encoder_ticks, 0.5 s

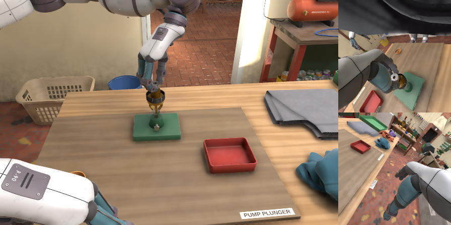R joints 114 55 -54 125 -116 98 -121, 684 -201 217, 0 0 -100, 100 0 0, 119, tips 21 -14 152, 30 130 154, 6 130 155. L joints 147 42 -113 67 143 -97 -101, 794 298 191, 0 2 -100, 57 82 2, 22, tips 22 -36 153, 34 -79 153, 9 -80 153. Torso joints 285. Camera 812 -402 581, 3 81 -58, 100 -3 0
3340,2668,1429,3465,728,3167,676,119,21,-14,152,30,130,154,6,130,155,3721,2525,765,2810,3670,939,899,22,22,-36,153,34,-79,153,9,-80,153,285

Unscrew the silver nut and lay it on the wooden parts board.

3341,2668,1428,3464,728,3168,675,119,21,-14,152,30,130,154,6,130,155,3812,2686,714,3058,3534,1368,1544,8,23,-51,149,33,-73,152,9,-75,152,284
